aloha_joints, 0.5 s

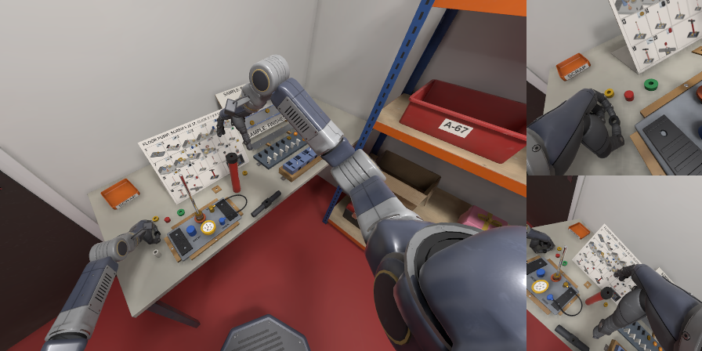R joints 23 73 -48 77 58 -87 0, 604 -95 1129, 0 0 -100, 80 60 0, 96, tips 20 -12 123, 24 106 124, 6 107 125, -10 40 66, -21 39 61. L joints 58 33 -74 64 38 -35 22, 575 267 759, 9 -33 -94, -97 -25 0, 7, tips 18 -31 107, 19 -61 108, 7 -45 63, -10 -42 56, -22 -42 51. Torso joints 639. Base. Camera 109 -24 1499, 64 -21 -74, -31 -95 0
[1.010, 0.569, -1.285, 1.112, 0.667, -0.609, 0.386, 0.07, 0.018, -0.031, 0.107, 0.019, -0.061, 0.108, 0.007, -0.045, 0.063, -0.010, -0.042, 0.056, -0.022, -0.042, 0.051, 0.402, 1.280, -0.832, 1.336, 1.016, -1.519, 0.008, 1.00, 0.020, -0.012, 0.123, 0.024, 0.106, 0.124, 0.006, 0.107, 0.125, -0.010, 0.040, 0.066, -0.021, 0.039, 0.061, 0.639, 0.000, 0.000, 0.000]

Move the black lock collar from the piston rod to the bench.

[1.009, 0.569, -1.285, 1.110, 0.669, -0.609, 0.385, 0.13, 0.018, -0.027, 0.107, 0.019, -0.065, 0.109, 0.007, -0.045, 0.062, -0.011, -0.042, 0.057, -0.021, -0.041, 0.051, 0.402, 1.280, -0.832, 1.336, 1.016, -1.519, 0.008, 1.00, 0.015, -0.013, 0.123, 0.024, 0.106, 0.124, 0.006, 0.106, 0.125, -0.010, 0.040, 0.066, -0.021, 0.039, 0.060, 0.639, 0.000, 0.000, 0.000]
